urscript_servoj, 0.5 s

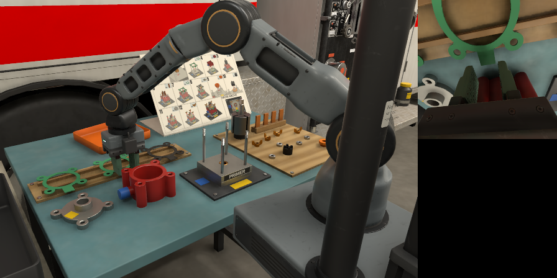R joints -36 49 79 0 52 29, 501 324 36, 0 0 -100, 12 -99 0, 35. Torso joints 509. Base. Camera -316 539 466, 80 -46 -39, -49 -87 1
servoj([-0.6326, 0.8550, 1.3818, -0.0001, 0.9025, 0.5102])
rq_move(161)
set_torso([0.509])
set_base([0.000, 0.000, 0.0000])

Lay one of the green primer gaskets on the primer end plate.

servoj([-0.6287, 0.8821, 1.3927, 0.0000, 0.8644, 0.5062])
set_base([0.000, 0.000, 0.0001])
